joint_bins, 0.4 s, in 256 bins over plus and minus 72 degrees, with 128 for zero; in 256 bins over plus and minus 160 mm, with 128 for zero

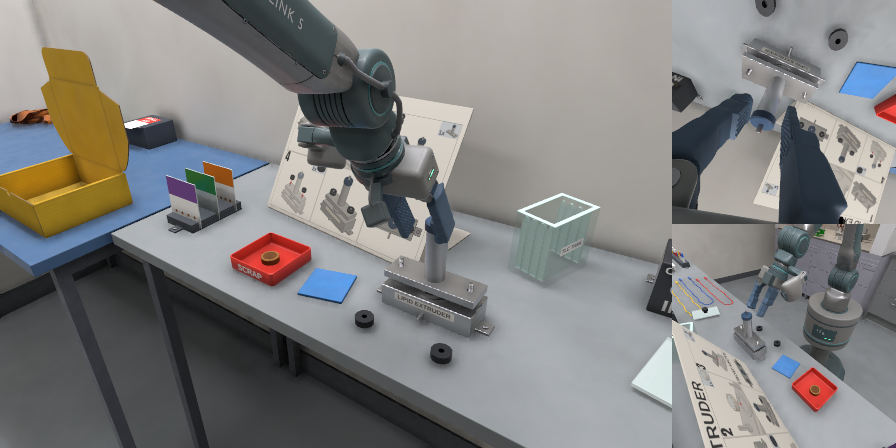R joints 20 9 115 -6 24 1, 561 -199 163, 48 -21 -85, 30 95 -7, 40. Torso joints 32. Camera -7 -267 473, 84 26 -47, 28 -96 -4

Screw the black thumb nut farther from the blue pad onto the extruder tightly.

134 131 119 133 151 41 113 128
